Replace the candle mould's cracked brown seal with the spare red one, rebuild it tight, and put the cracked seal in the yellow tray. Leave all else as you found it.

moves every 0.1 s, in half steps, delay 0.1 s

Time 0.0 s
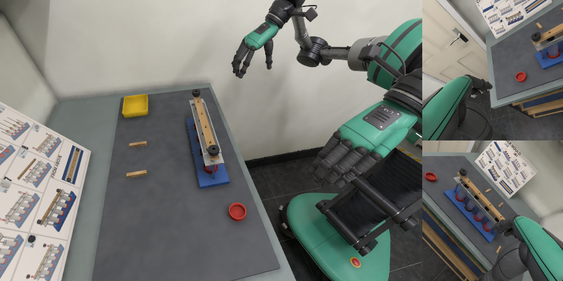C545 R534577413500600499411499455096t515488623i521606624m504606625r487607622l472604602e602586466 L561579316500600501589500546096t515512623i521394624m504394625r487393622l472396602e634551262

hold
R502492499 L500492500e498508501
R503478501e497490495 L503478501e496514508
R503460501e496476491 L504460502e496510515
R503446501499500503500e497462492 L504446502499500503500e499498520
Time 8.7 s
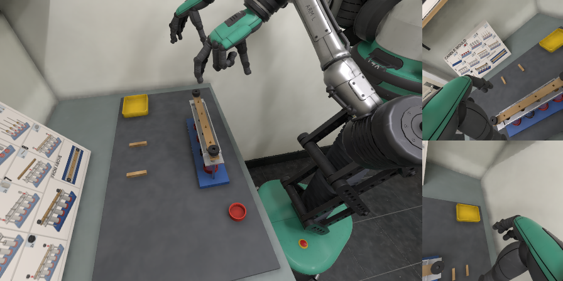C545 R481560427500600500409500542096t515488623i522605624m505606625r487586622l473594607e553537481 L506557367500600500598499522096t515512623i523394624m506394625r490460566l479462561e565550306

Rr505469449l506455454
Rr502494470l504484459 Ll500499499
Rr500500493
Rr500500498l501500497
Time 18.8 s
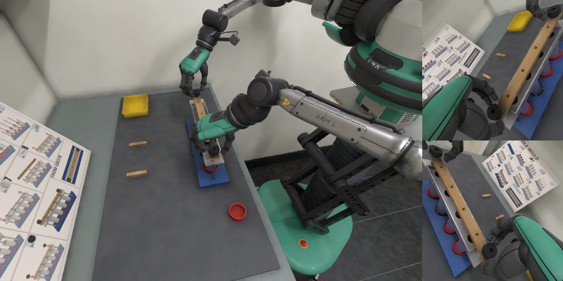C545 R485595411500600499422500437037t515521624i524573625m506573625r490541564l478540558e560536489 L500596341500600501593500464037t515479624i524427625m506428625r490459564l478460557e584544274

R499502498500594500500r500500501l500500501 L498500497501592502500r500500502l500500502
R497500499501596502500 L497498499500596500500r500501501
R497500499501600502500 L499500498500600500500r500501501
R499500498503606501500l501499501 L500500500500606500500
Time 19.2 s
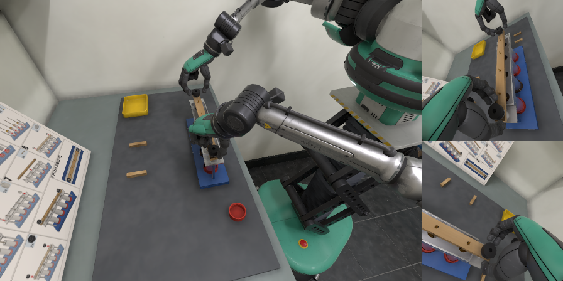C545 R485595411500600499400500497037t515521624i524573625m506573625r490541565l478540559e556536485 L500596341500600501554501416037t515480624i524427625m506428625r490459566l478460559e583547275

R499502498502612499500e441492415 L500498500501610502500
R499500498502612499500e443484404 L500498500500612500500
R500500500503600501500 L500498500498600501500
R502500499503582498500 L501498502498582501500e450476594
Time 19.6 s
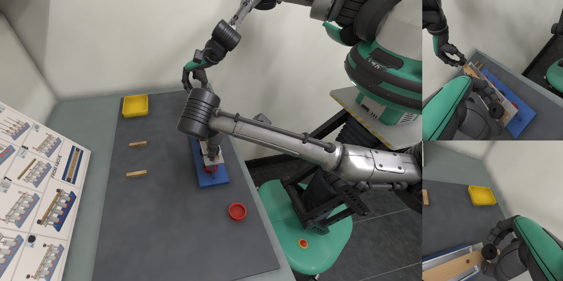C545 R485595410499600498424501565037t515521624i524573625m506573625r490541566l479539560e546534471 L500596341499600502482502402037t515480624i524427625m506428625r490460566l478460559e572550289

R503502501503554498500 L503498501497552499500
L503498501497524499500
R503498501502506499500 L502498499
hold
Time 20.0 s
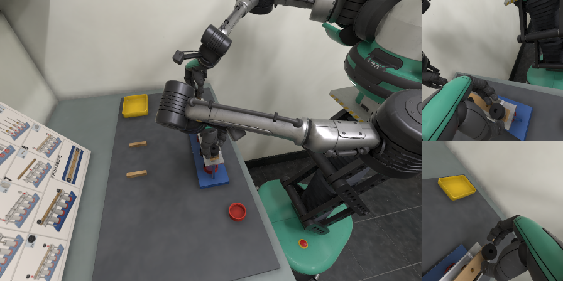C545 R485595410499600500448500586037t515521624i524573625m506573625r490541566l479539560e541535461 L500595341499600502453501412037t515480624i524427625m506428625r490460566l478460559e565547302

hold
Rt500503500i500497500m500497500 Lt500497500i500502500m500503500
R500500500500498500500t500509500i500491500m500491500 Lt500492500i500508500m500508500
R500500500500496500500t500502500i500499500m500499500 L500500500500498500500t500491500i500508500
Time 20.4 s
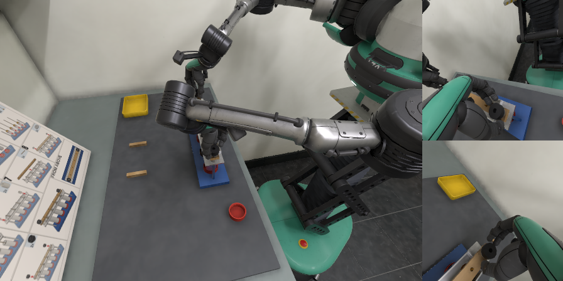C545 R485595410500600500449500586033t515523624i524571625m506571625r490541566l479539560e541535461 L500595341499600501453501412034t515478624i524429625m506429625r490460566l478460559e565547303

R500500500500494500500t500506499i499497499m500498499r500500499l500500499 L500498500500494500500t501496500i500501500m500501500
R500498500500482500500t500503499i499498499m500498499r499500500 L501500502500480500500t501493498i499500499m500501499r500500497l501500498
R501498502500464500500t501508498i499494499m500495499r500500499l500501498e513490530 L501500502500462500500t502488497i499503499m500503498
R501498502500434500500t501512497i499492499m500493499r500500497l501500497 L500500500500434500500t501488497r500500497l501499497e540508420
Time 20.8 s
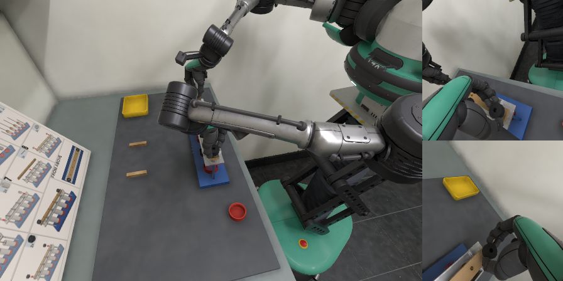C545 R485595410500600500441500581025t515527624i523567625m506567625r490540565l479539559e542535462 L500596341499600501461501408025t515474624i523433625m506434625r490460564l479460558e566547301

R502498503500406500500t501514497l501500497 L503498501502408499500t502487497i499506499m500505499r500500497
R502498503497392499500r500500497 L503498501502392499500l500500498
R502498503497390499500m500495498r500500497l500500498e557502582 L501500502503390501500t502489497r500500497l500500498e565484413
R499498503498394501500t499513496l500500498 L499500503503394501500t503487497l500500498
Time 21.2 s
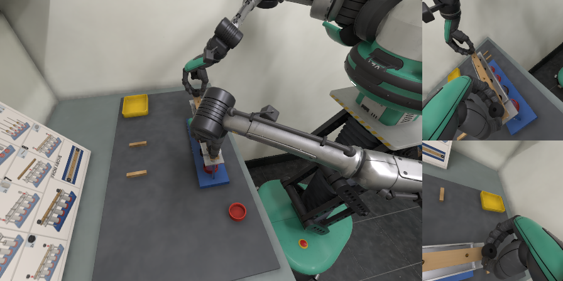C545 R485595410500600500405500530023t517528624i523566625m506566625r490540562l479539556e549534475 L500596340500600500523500403022t513472624i523434625m506435625r490460561l479460555e576548284

R501498502498400501500r500500497l500501498 L501500502503400501500r500499497l500499498
R499500503497404499500 L501500502503404501500t504487497l500499498
R499500503499406498500t498512497m500494498r500501497l500501498 L499500503502406499500r500499498l500499498
R499500503497408499500 L499500503500408500500e498486501
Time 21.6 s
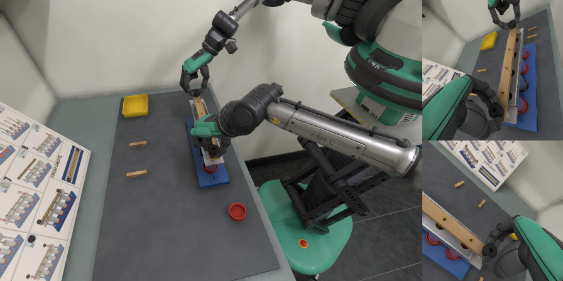C545 R485595410500600500407500463022t516528624i523566625m506566625r490540559l479540553e558536487 L500596340499600501579501439022t513472624i523434625m506436625r490459558l478459552e584542273

R498500501497410499500 L499500503500408500500
R498500501497410499500r499501499l500501499 L499500503500408500500r500499499l500500499
R498500501499406498500 L499500503499406498500
R498500501499402498500 L498500501499402498500e454494550
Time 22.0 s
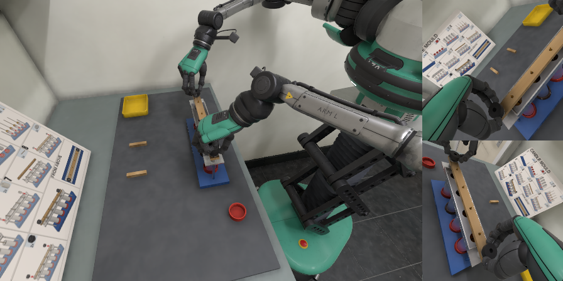C545 R485595410499600500446500416023t515528624i523566625m506566625r490541557l478541552e559538488 L500596340499600502600501497022t513472624i523434625m506435625r490458557l478458551e583540275

R497502499499398498500r500502499 L497500502499398498500
R497500499499392498500 L497500502499392498500
R497502499498388497500 L498500501499388498500e442506587
R497502499498388497500 L497500499499388498500
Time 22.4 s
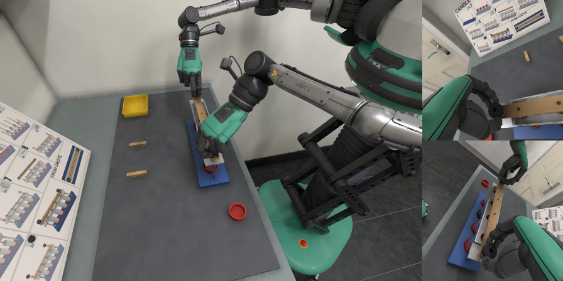C545 R485595411499600500514500401022t516528624i523566625m506566625r490543556l478541551e551542478 L500596341499600502578500563022t513472624i523434625m506435625r490458556l478458551e574540285

R499500498499400498500 L497500499498400497500e457504587
R499500498502420499500e461494406 L497500499498418497500e468488574
R499500498502448499500 L497500499498446497500t505487497r499499499e481476551
R499500498502474499500 L497500499499474498500
